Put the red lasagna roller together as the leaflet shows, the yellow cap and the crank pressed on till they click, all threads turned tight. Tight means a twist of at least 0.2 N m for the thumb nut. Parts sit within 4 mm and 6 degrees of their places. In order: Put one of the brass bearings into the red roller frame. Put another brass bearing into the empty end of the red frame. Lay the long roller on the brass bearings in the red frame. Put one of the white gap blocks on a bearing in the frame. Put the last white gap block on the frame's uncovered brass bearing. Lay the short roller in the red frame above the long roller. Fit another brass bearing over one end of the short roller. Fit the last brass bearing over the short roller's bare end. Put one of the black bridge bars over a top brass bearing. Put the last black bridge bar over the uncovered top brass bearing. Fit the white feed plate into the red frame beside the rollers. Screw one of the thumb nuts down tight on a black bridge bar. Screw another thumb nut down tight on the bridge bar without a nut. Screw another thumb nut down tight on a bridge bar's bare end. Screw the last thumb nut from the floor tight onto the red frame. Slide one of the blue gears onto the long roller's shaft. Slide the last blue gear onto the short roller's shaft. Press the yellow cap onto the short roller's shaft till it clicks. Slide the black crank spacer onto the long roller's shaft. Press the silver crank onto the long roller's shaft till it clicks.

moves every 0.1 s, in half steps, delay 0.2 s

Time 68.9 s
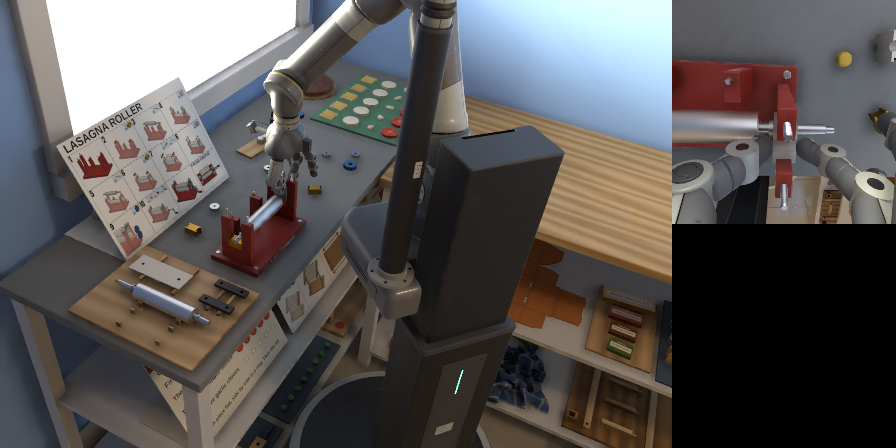C538 R483724572501600503545497589022t500477675i530594676m500523678r470595677e546584541

Rt500491501i500517488r500516489
Ri500511491r500511492
Rt500491502i500507495r500506495
Rt500491502r500503497
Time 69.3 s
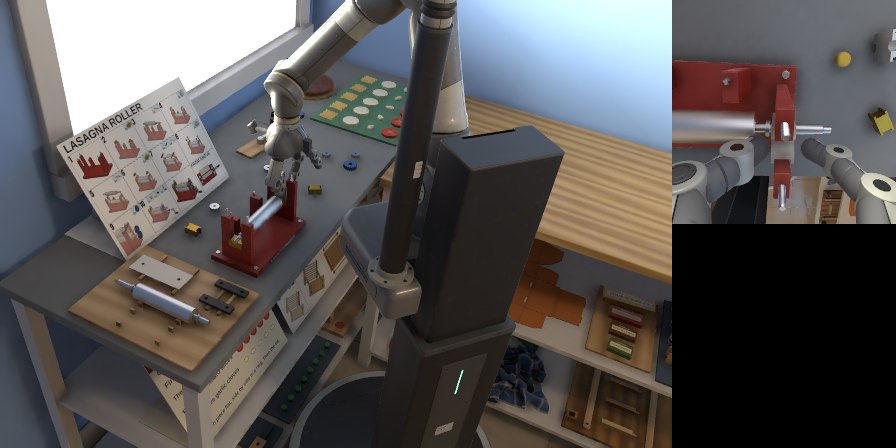C538 R483724572501600503545497589030t500473674i530620661m500527678r470620661e546584541

hold
R498498498t500490503r500503497
R499482496r500505496
R497462495
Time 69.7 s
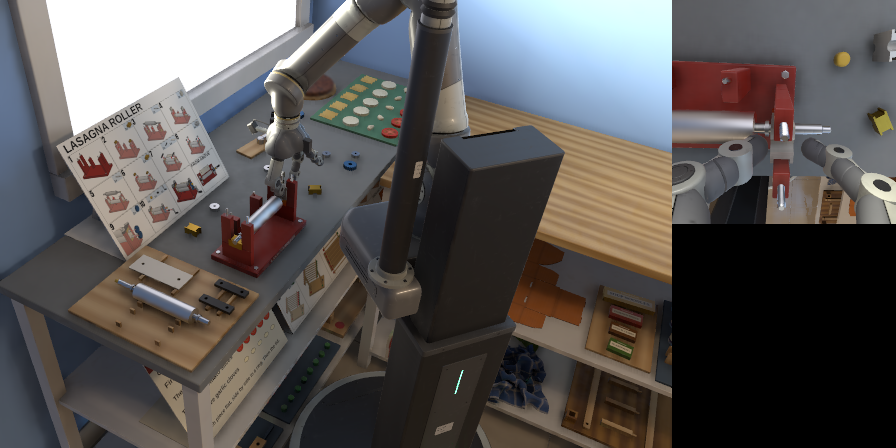C538 R483724573501600503545497589031t500473674i530624657m500527678r470621660e546584541

R498440498t500498501r500502498
R501428504t500505499
R500432520t500506499
R496446540498498500500t500505499
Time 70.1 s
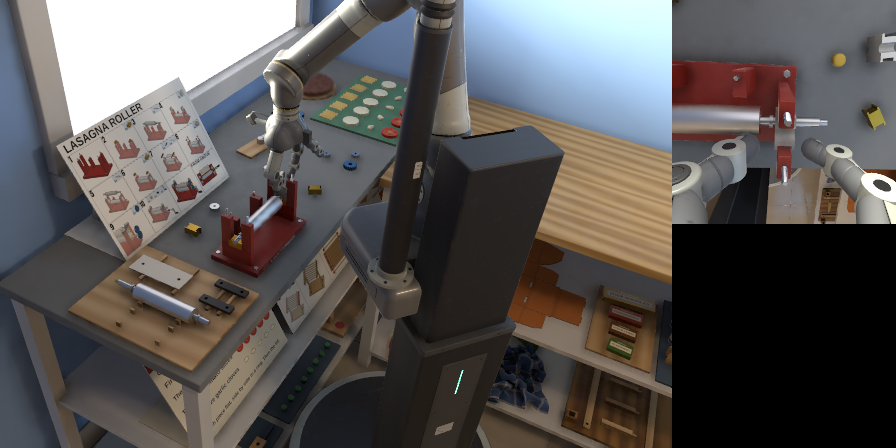C538 R482714572501600504545496589039t500465677i530624657m500527678r470625657e551582532

R488474573496494499500
R487502599496490499500e481518580
R487542599498490500500e475528599
R489570588500492500500
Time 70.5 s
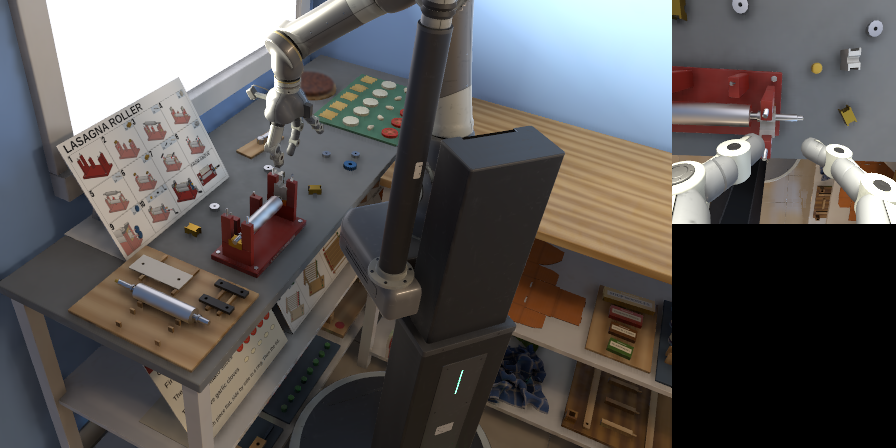C538 R480705587501600502541498591033t500470676i530624657m500527678r470624657e550583539

R491584578500490500500
R490586576500490502500
R491580572500492502500
R493572562500492502500
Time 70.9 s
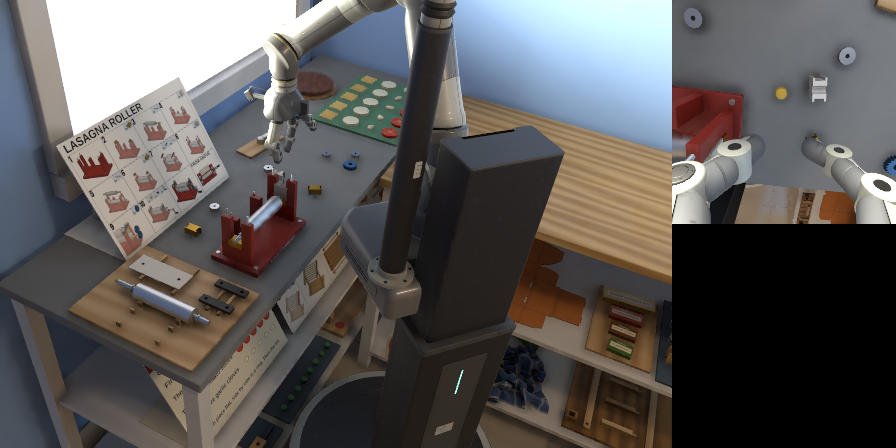C538 R478722605501600500534500594033t500470676i530624657m500527678r470624657e543593561

R496558538
R499542516
R499522504
hold
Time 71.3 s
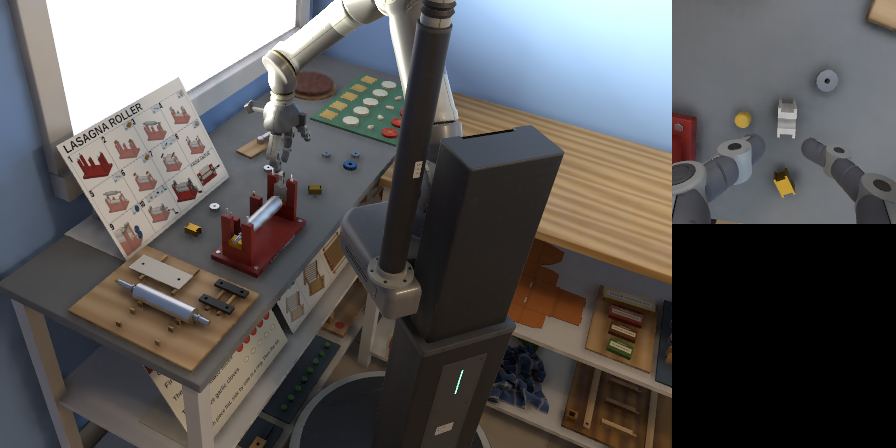C538 R477734614500600499531501595033t500470676i530624657m500527678r470624657e539601573

hold
hold
R500514498
R500530500502498500500
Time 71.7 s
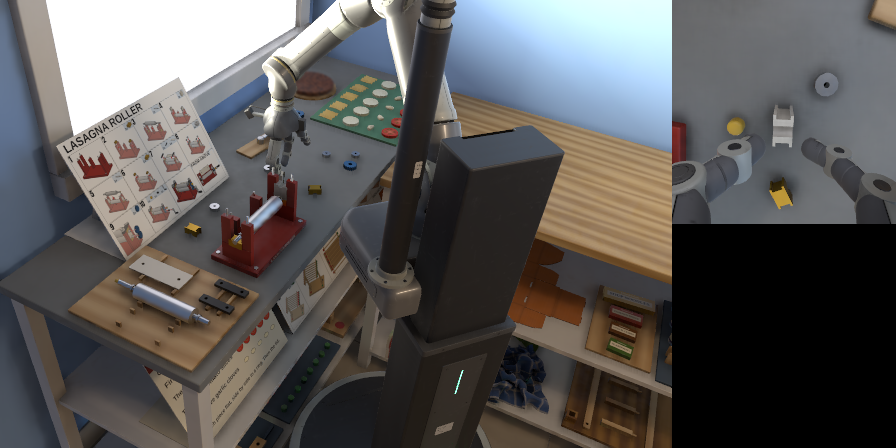C538 R477736615500600500531500595033t500470676i530624657m500527678r470624657e538601573

R500534500
R500526500500500500500
R500514498
hold
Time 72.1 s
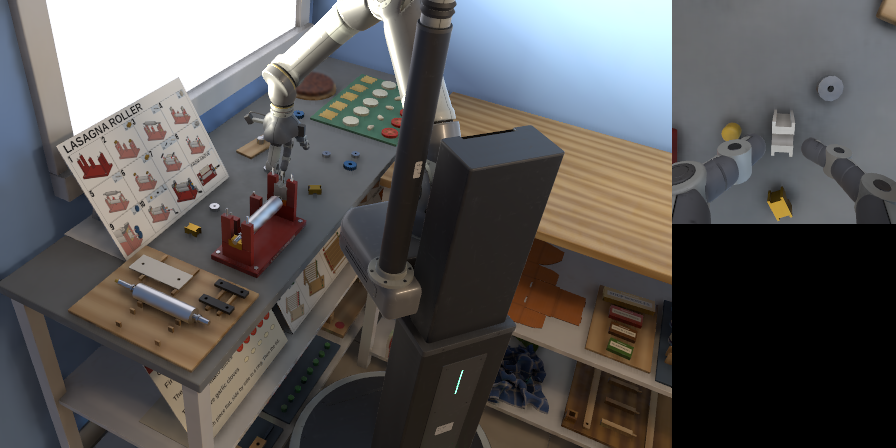C538 R477742614500600500530500595033t500470676i530624657m500527678r470624657e536604575

hold
hold
Rt500505500m500495500
Rt500506500
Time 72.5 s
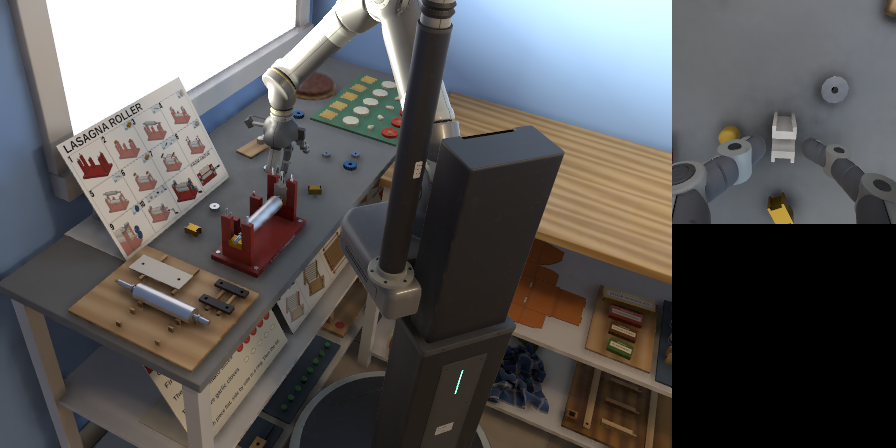C538 R477743614500600500530500595033t500470676i530624657m500527678r470624657e536604575

Rm500494500
Rt500506500m500494500
Rt500506500m500494500
Rt500506500m500494500
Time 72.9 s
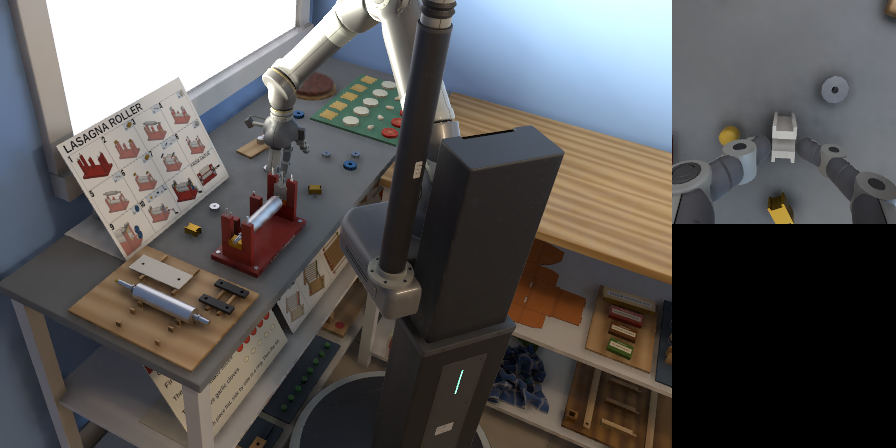C538 R477743614500600500530500595019t500477676i530624657m500520678r470624657e536604575

Rt500504498m500493497
Rt500512495i500496503m500479491r500495505
Rt500520490i500493506m500468483r500493506
Rt500523489i500492506m500465481r500493506
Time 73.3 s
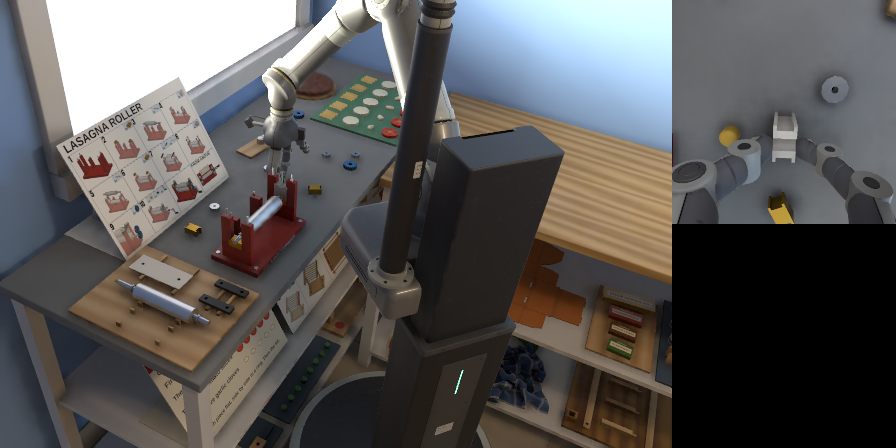C538 R477743614500600500530500595015t500479676i530622659m500518678r470622659e536604575

Rt500523490i500492506r500492506
Ri500492506m500465482r500492506
Ri500492505r500492506
Ri500492505r500492505
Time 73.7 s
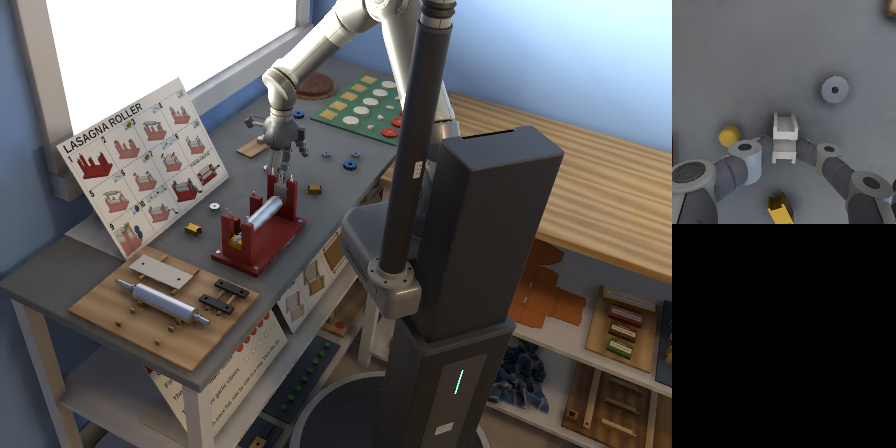C538 R477743614500600500530500595014t500480675i530614666m500518678r470614666e536604575

Ri500492505r500493504
R500496500i500492505r500495503
R500482500i500492505r500494503
R500466498
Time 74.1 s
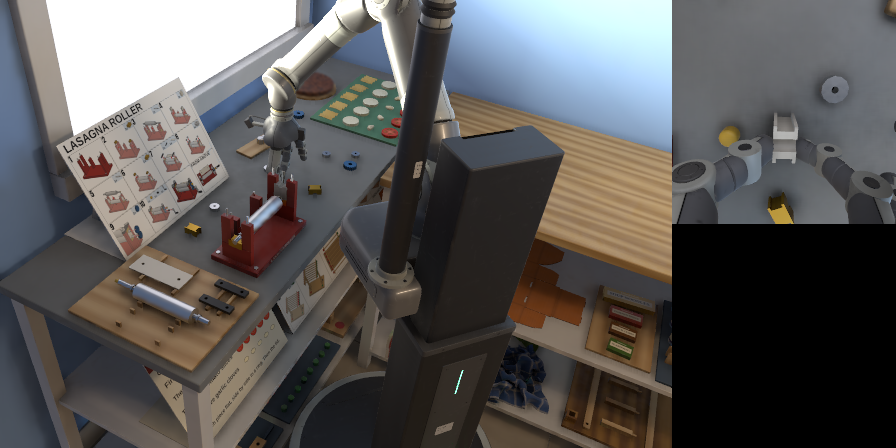C538 R477743614500600500530500595014t500480675i530604672m500518678r470605672e536604575

R497450483500502500500e518474475
R495438468r500495502e521466461
R491420455502504500500e520458443
R488406442r500495502
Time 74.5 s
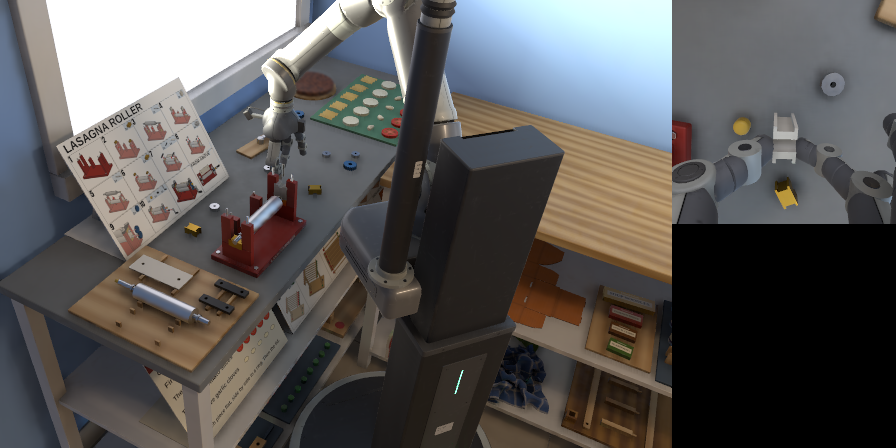C538 R476732611500600500531500595014t500480675i530598675m500518678r470599674e539599569

R489402436500504498500
R487402436500504498500
R486404432498504498500
R485412425498506498500
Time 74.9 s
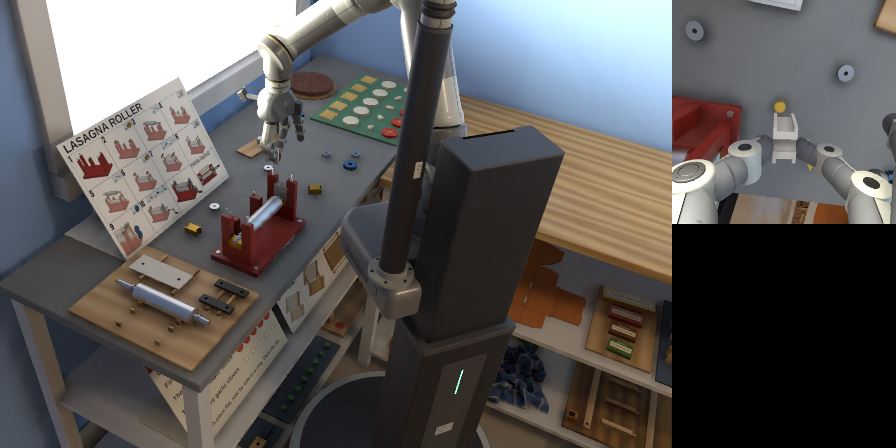C538 R474711597500600503534498594014t500480675i530598675m500518678r470595676e545588552

R482438410500506500500
R478466395500504500500
R478488385500504498500
R478498385500504498500
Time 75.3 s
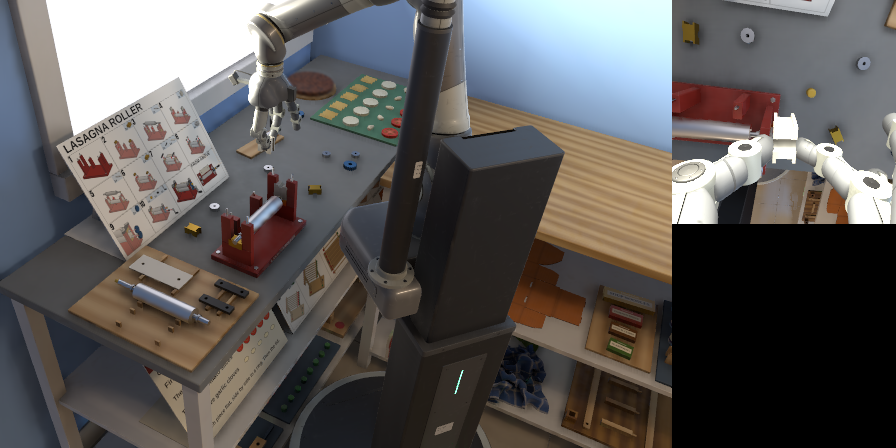C538 R470697577500600503538497592014t500480675i530598675m500518678r470595676e549583536

R478504385498504500500
R478508385498504500500
R478516385500504500500
R477524389500504500500
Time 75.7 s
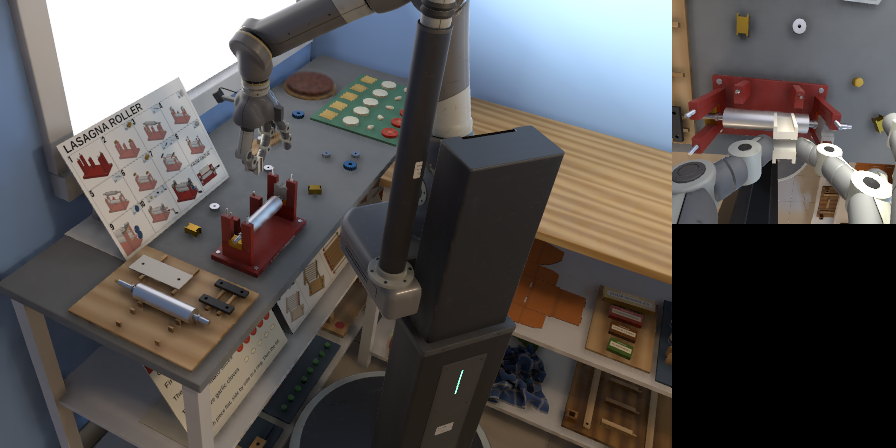C538 R464698548501600504542496591014t500480675i530598675m500518678r470595676e549581528

R480528402500504502500
R484532421
R492534451
R496534481
